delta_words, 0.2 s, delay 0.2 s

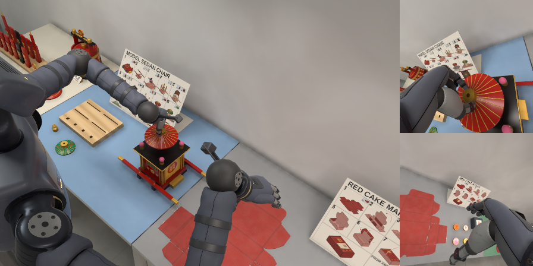R 169 804 510, 0 100 0, 89 0 45, 96, tips 15 -12 123, 21 106 124, 4 106 125, -13 107 122, -28 104 102. L -94 1076 1015, -1 100 1, -18 1 -98, 14, tips 15 -26 124, 16 -66 125, 7 -45 63, -10 -43 56, -22 -42 51. Camera 1353, 4 73 68, 100 -6 0

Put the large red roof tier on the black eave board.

R right 0 L down 27 tipaway 0 close 14t501486496i502513496m500500500r500501500l500500500
